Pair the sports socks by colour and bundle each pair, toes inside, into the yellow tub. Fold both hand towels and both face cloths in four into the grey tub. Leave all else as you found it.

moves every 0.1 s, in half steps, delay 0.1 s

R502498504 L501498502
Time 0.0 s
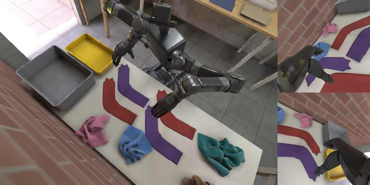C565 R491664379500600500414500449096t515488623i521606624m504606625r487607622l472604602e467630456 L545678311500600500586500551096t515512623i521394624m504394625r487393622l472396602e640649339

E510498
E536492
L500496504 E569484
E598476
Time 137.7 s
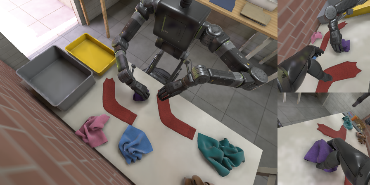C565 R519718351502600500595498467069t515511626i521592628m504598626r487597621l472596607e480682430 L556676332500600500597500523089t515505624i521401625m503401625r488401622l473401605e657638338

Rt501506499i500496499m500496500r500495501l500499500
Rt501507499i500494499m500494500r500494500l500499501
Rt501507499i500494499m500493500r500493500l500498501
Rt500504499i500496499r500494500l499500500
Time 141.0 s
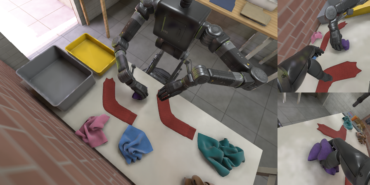C565 R519718351502600500595498467022t516533622i521569625m504571625r487571622l473573609e480682430 L556676332500600500597500523089t515505624i521401625m503401625r488401622l473401605e657638338

Ri500497500r500495500l500495500
Rt500499500i500498500r500496500
Rt500502500i500497500m500498500
Rt500509498i500494499m500496499l500498500
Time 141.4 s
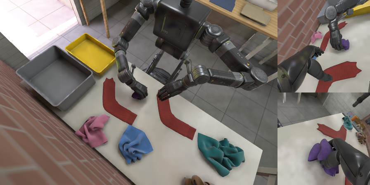C565 R519718351502600500595498467021t516531623i521567625m504567625r487565622l472567609e480682430 L556676332500600500597500523089t515505624i521401625m503401625r488401622l473401605e657638338

Rt501511497i500493498r500498499
Rt501511497i500493498m500496499r500497499l500498500
Ri500493499l501498500
hold
Rt500508498m500497500r500498500l500498500
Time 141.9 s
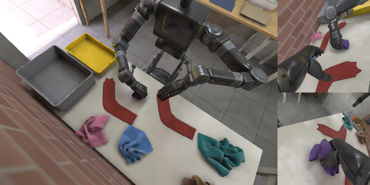C565 R519718351502600500595498467011t516537622i521563624m504564624r487562621l472564609e480682430 L556676332500600500597500523089t515505624i521401625m503401625r488401622l473401605e657638338

Ri499493498r500497500l500497500
Rt500509497m500496499
Ri499492498r500497500
hold
Rl500499500
Rt501510497
Rm500496499
Rl500499500
Ri500492498r501498500l500498500
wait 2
Rt500511497r500498499
Rm501496499
hold
Rt501512496i500491498r500498500l501499499
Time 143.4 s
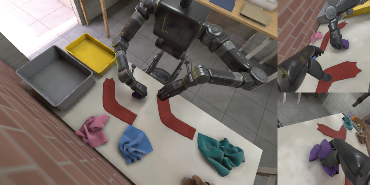C565 R519718351502600500595498467009t516537623i521562625m504561625r487558622l472560610e480682430 L556676332500600500597500523089t515505624i521401625m503401625r488401622l473401605e657638338

R500498503m500495499
R498486504i500491497l500498500
R497470505m500495498r500497499
R495460504
R497458505t500512496
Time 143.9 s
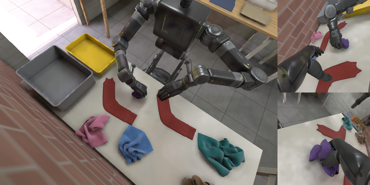C565 R519715351502600500595498468009t516537623i521561625m504561625r487558622l472559610e479681430 L556676332500600500597500523089t515505624i521401625m503401625r488401622l473401605e657638338

R497460505e486480495
R497460505
R495460507
R497458505
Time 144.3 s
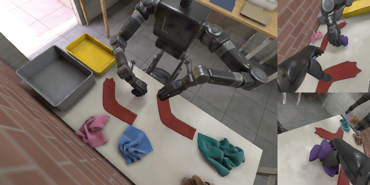C565 R518707351502600500595498467009t516537623i521561625m504560625r487557622l472558610e477678429 L556676332500600500597500523089t515505624i521401625m503401625r488401622l473401605e657638338

R497458505
R497462505
R497474505
hold
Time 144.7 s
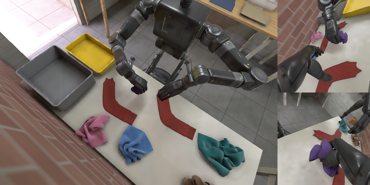C565 R517699352502600500595498467009t516537623i521561625m504560625r487557622l472558610e475675428 L556676332500600500597500523089t515505624i521401625m503401625r488401622l473401605e657638338

R500498503
hold
hold
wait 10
R481484518498506501500
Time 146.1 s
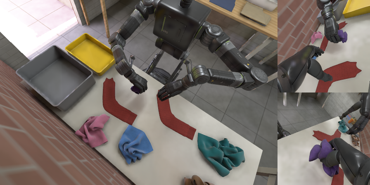C565 R517698352502600500595498467009t516537623i521561625m504560625r487557622l472558610e475674428 L556676332500600500597500523089t515505624i521401625m503401625r488401622l473401605e657638338

R462472535498512501500
R450468547500518500500
R450470547500518500500
R451470544501518502500
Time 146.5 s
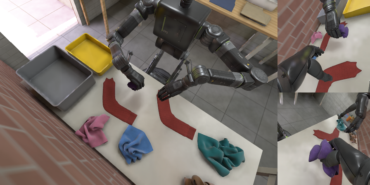C565 R510694357501600499592498461009t516537623i521561625m504560625r487557622l472558610e470674434 L556676332500600500597500523089t515505624i521401625m503401625r488401622l473401605e657638338

R451470544501518502500
R449474545501518502500
R449476548500516500500
R449480548502516499500i499492498
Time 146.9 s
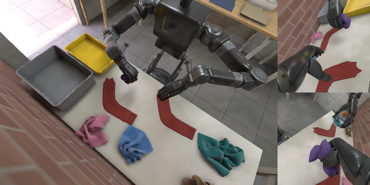C565 R500689366500600499586500449009t516537623i521561625m504560625r487557622l472558610e463673444 L556676332500600500597500523089t515505624i521401625m503401625r488401622l473401605e657638338

R449484548502518499500
R446486548501518502500t501511497
R445490550501518502500
R444494552500518500500t501510497m500496499
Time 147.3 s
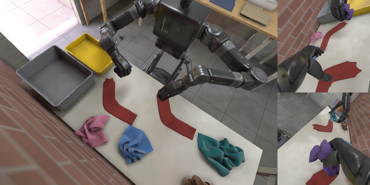C565 R489685375500600500579500439009t515537623i521560625m504560625r487557622l472558610e458672455 L556676332500600500597500523089t515505624i521401625m503401625r488401622l473401605e657638338

R444498552500518500500i500493498r500498500l501499500
R441498554500518500500t501509497i500494498
R439498555500520500500t501507498l500498499
R437498559500522500500i500495499m500497499
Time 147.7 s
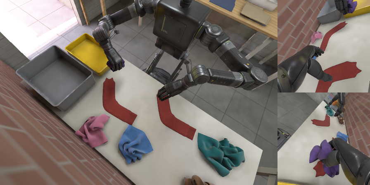C565 R476685386500600500570500429009t515536623i521560625m504560625r487556622l473558610e454671469 L556676332500600500597500523089t515505624i521401625m503401625r488401622l473401605e657638338

R436500561500522500500t501506499
R434498562500520500500t501506499
R434498562501520502500t501505499i499496499r500498499
R433498560503522500500t501505499
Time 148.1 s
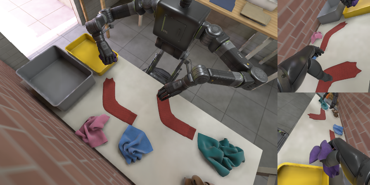C565 R462685398500600499559499419010t515535624i522560626m504560625r487556622l472556609e453667485 L556676332500600500597500523089t515505624i521401625m503401625r488401622l473401605e657638338

R434500559500522500500t501504499l501499500e504466570
R434500562500520500500t500503499i500497499
R436500561500520500500t500503499r501498500
R434498559500520500500t500503499i500498499l500499500
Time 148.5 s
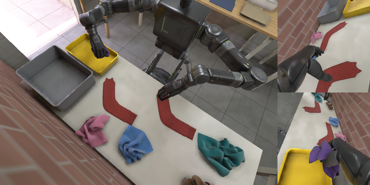C565 R448685410500600500545500411011t515534624i521560626m504560625r487555622l472556609e454661500 L556676332500600500597500523089t515505624i521401625m503401625r488401622l473401605e657638338

R438500557500518500500m500499500
R439500555501518502500t500503500
R441500551501516502500
R444500549500514500500
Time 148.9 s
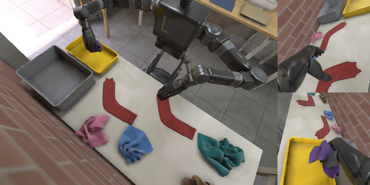C565 R434685421500600500533500406012t515533625i521560625m504559626r488554622l472556609e456654511 L556676332500600500597500523089t515505624i521401625m503401625r488401622l473401605e657638338

R447500546500512500500
R449500542501512502500
R453502537501510502500i500498500
R456516535500508500500
